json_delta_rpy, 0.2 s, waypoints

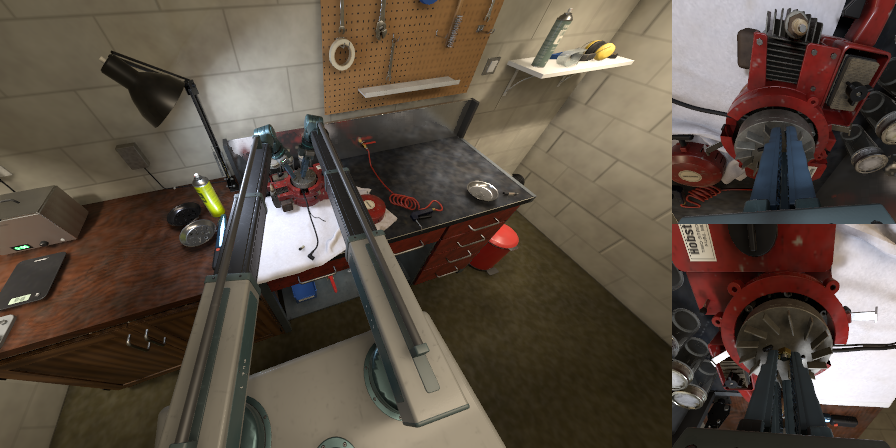R 909 -158 163, 0 29 -96, -100 4 1, 14. L 909 -107 166, 11 -31 -94, 95 31 1, 5. Camera 36 -25 849, 60 -20 -77, -32 -95 0

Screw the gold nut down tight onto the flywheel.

{"right": {"position": {"x": 0.7, "y": 0.2, "z": -0.5}, "rotation": {"roll": 0.0, "pitch": -0.1, "yaw": 0.5}, "grip": 0.22}, "left": {"position": {"x": -1.7, "y": -1.1, "z": 0.0}, "rotation": {"roll": -0.1, "pitch": 0.1, "yaw": -0.1}, "grip": 0.10}}
